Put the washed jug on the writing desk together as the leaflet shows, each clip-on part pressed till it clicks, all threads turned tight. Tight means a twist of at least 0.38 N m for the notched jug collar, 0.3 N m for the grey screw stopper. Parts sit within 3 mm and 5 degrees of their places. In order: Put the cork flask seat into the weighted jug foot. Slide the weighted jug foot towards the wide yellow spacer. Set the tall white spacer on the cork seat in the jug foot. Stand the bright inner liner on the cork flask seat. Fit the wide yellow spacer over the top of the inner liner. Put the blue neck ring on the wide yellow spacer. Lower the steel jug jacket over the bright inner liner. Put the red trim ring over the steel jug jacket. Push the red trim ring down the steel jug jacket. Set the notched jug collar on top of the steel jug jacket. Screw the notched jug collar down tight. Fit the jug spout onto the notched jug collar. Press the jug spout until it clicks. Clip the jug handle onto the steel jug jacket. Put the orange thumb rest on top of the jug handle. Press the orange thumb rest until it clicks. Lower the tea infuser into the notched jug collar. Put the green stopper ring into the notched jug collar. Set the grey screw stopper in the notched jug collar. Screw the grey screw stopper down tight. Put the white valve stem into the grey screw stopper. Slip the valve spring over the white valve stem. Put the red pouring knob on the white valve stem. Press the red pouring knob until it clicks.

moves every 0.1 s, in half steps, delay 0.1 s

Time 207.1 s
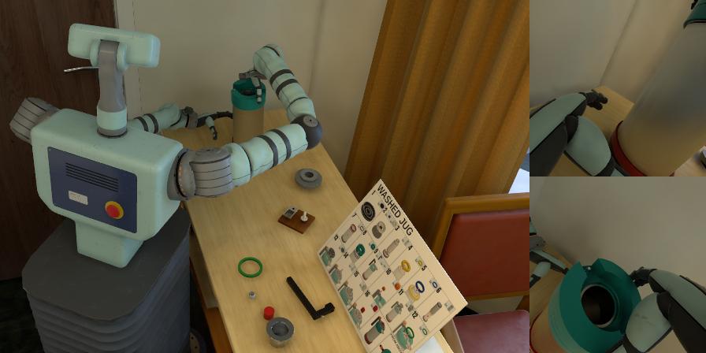C542 R516758637502600500478500597081t513472592i517607592m504606594e548727546 L496803646584531456454500411081t513531589i518390590m504389591e401775590

R497496496
hold
R498498498t500497498i501500500m500503498
R496498503i501501499m500503497
R493498507i501502499
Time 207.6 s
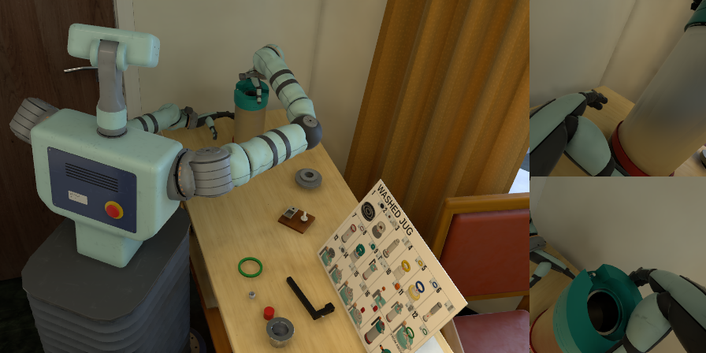C542 R516758637501600500477500597081t513471591i518607592m504608593e547727547 L496803646584531456454500411081t513531589i518390590m504389591e401775590

R494498509t500499499
R494496509500500500500
R494496509i500499500
R494496509
R494496509i499499500
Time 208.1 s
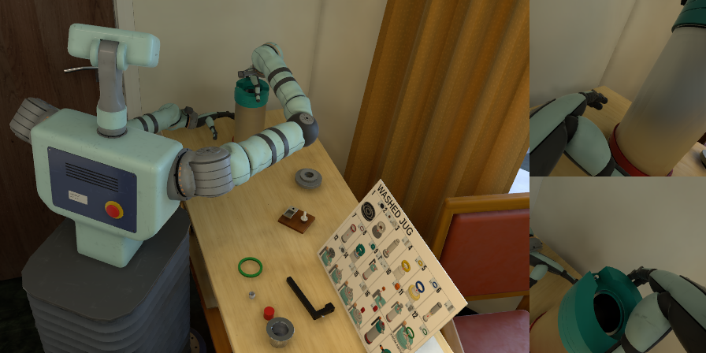C542 R515758640501600500477501597081t513470590i519610591m504610591e545727549 L496803646584531456454500411081t513531589i518390590m504389591e401775590

R494496509
hold
Ri500501500
hold
R498496498
Rt500503503i500496503m500498503
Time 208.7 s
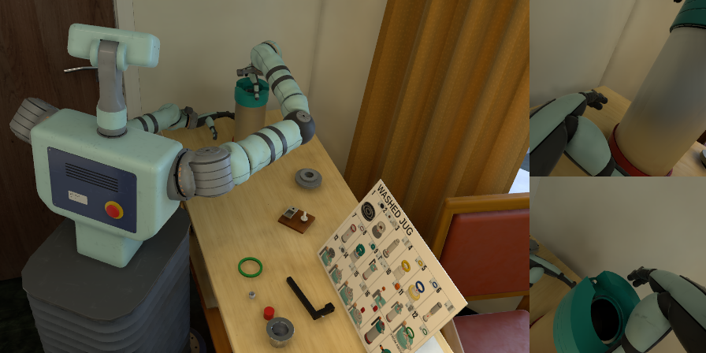C542 R514758642501600500477500597081t513470590i518609591m504610591e543727551 L496803646584531456454500411081t513531589i518390590m504389591e401775590

R496498499500504500500t500505504i500494505m500496504
R496498501500510502500i500494505m500495504
R496498501500512502500i500494504m500494504
R498498498500510500500i500493504m500495504
R497496496500510500500t501497497i500494504m500495504
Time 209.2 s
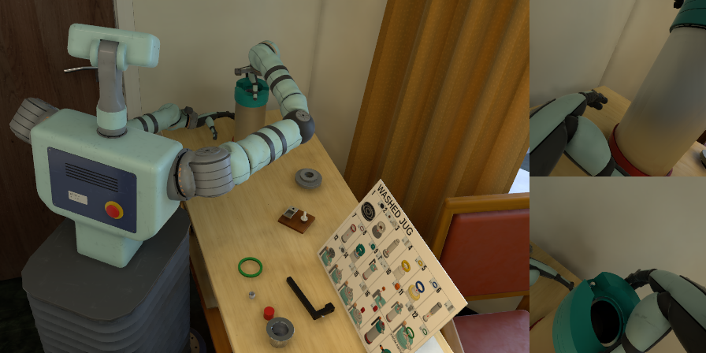C542 R513759642500600500484500599081t512474594i518602596m504604596e543727551 L496803646584531456454500411081t513531589i518390590m504389591e401775590

R498496498500518500500i500499501m500495504
R498500498500546500500i500501499m500494503
R497504496500574500500m500494503
R500502498500586500500i500498501m500499500
R500498498502588498500t500506505i499492504m500497501
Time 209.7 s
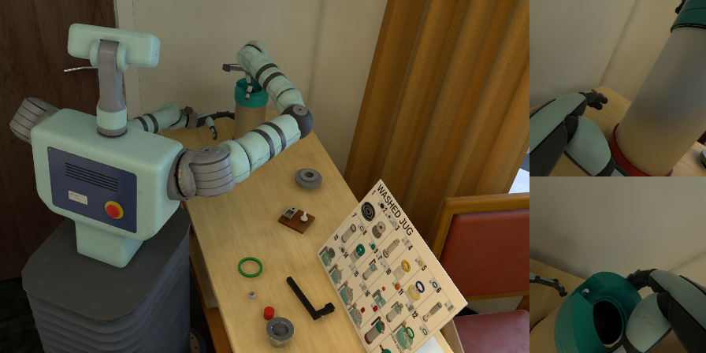C542 R513759643500600499526501596081t513471590i518601597m504598601e542724553 L496803646584531456454500411081t513531589i518390590m504389591e401775590

R498500498502588498500t500512508i499488505m499493501
R498502498500588500500t501515509i499487505m499491502
R497506496500588500500t502509506i500492504m499492502
R498506498500588498500t503504502i501497502m500495501
R498506500498588498500i500495502m500494501
